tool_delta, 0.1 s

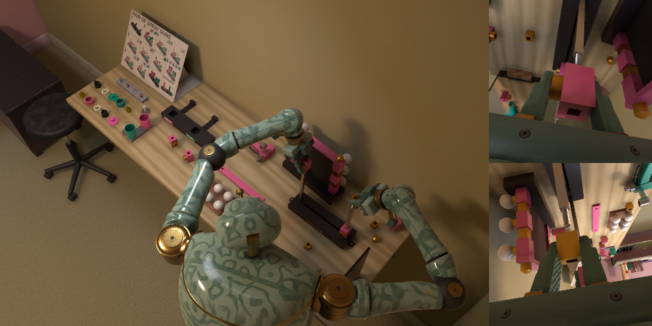R 331 1354 821, -49 74 46, -69 0 -72, 22. L 171 1353 966, 28 93 -26, 69 0 73, 40. Base. Camera 1641, -3 81 59, 100 3 0

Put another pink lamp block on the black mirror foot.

R506501505500499500497 L503500510500500500497 B500500500
